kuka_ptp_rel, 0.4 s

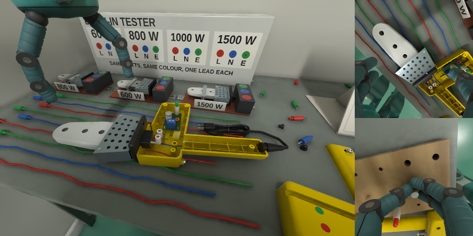R joints 96 96 -123 121 -87 44 44, 312 -385 36, 0 13 -99, -99 16 2, 0, tips 0 -10 145, 12 3 144, -12 11 147. L joints 90 74 -82 123 -86 78 31, 374 216 148, -1 0 -100, 80 -60 0, 110, tips 0 64 146, 12 -63 147, -12 -63 147. Torso joints 482. Base. Head 14 40. Camera 191 20 248, 75 18 -64, 23 -97 0

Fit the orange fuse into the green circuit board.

R: PTP_REL {A1 0.41, A2 0.56, A3 0.29, A4 0.33, A5 0.29, A6 0.72, A7 -0.20}
R: SET_thumb({thumb_x 0.0, thumb_y 1.5, thumb_z -1.2})
R: SET_index({index_x 0.0, index_y -2.3, index_z -1.4})
R: SET_middle({middle_x 0.0, middle_y -2.7, middle_z -1.0})
L: GRIP(109.4)
